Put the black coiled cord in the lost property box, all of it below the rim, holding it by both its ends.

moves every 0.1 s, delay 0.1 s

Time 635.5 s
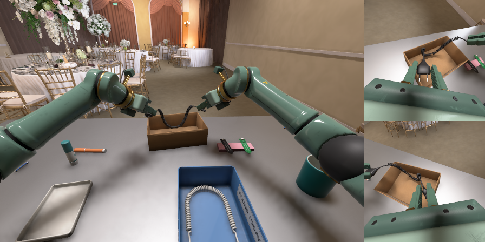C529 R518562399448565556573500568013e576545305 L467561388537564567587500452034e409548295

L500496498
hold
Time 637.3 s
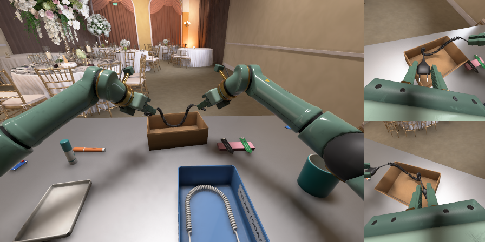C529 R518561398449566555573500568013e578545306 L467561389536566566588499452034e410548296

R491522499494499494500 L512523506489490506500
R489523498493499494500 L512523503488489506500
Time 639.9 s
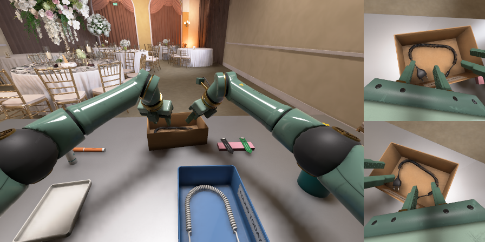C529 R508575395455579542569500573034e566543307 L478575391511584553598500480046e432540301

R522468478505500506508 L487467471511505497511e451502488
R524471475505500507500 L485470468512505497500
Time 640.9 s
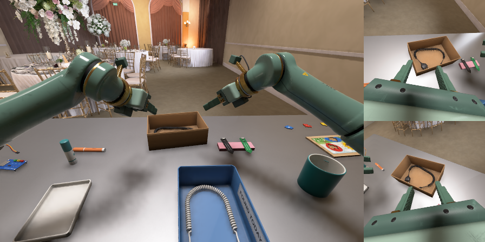C529 R524551380444565552568500573055e596544299 L468551371524564573595501468059e401541291

R500499499
hold
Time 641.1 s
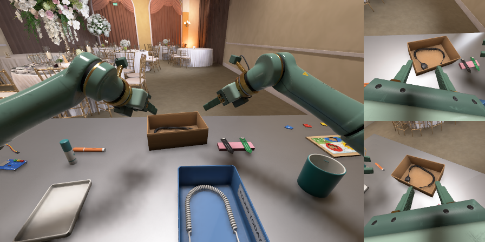C529 R524551380444565552568500573055e596544299 L468551371524564573595500468059e401541291

hold
hold
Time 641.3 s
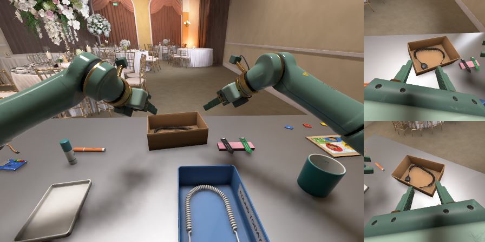C529 R524551380444565552568500573055e596544299 L468551371524565572595500468059e401541291

hold
hold
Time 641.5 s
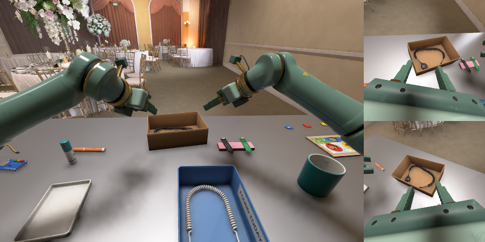C529 R524551380444565552568500573055e596544299 L468551371524565572595500468059e401541291

hold
hold
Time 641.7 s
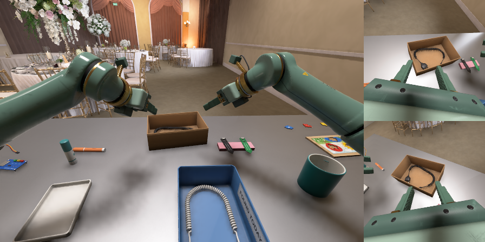C529 R524551380444565552568500573055e596544299 L468551371524565572595500468059e401541291

done
